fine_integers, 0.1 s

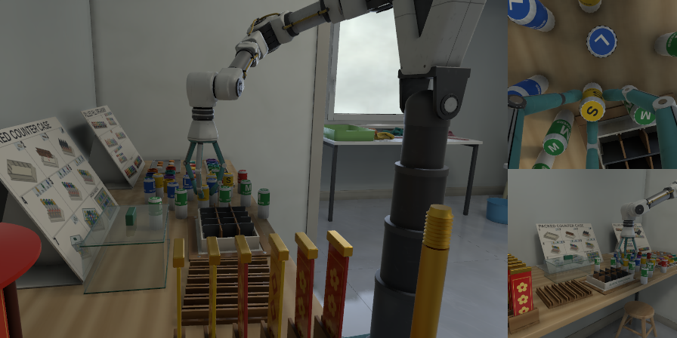R 504 -257 62, 0 0 -100, -66 75 0, 31, tips 0 -22 199, 19 11 200, -19 11 200. Base. Camera 618 742 349, -25 -95 -21, -97 25 2
50365,-25702,6160,-11021,29397,-48,3081,0,-2192,19938,1867,1110,20005,-1888,1086,19981,0,0,0

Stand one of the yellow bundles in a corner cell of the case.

50332,-25650,6825,-11022,29394,-47,1422,0,-1592,19738,967,510,19705,-988,586,19681,0,4,-1
